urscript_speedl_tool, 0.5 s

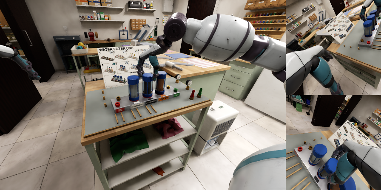R 28 220 559, 1 100 0, -73 0 68, 64, tips 22 16 153, 33 101 155, 9 101 154. L -445 165 343, 1 100 1, -14 1 -99, 119, tips 21 13 152, 30 -130 154, 6 -130 154. Camera 390, 0 52 85, 100 0 0

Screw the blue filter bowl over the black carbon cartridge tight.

speedl(in_tool([0.000, 0.000, 0.006, 0.00, 0.00, 0.00]), a=5) # right
rq_move(178) # right
set_thumb([0.002, 0.043, -0.005]) # right
set_index([0.000, -0.025, -0.002]) # right
set_middle([0.000, -0.021, -0.004]) # right
speedl(in_tool([0.000, 0.000, 0.000, 0.00, 0.00, 0.00]), a=5) # left
rq_move(0) # left
set_thumb([0.000, 0.000, 0.000]) # left
set_index([0.000, 0.000, 0.000]) # left
set_middle([0.000, 0.000, 0.000]) # left
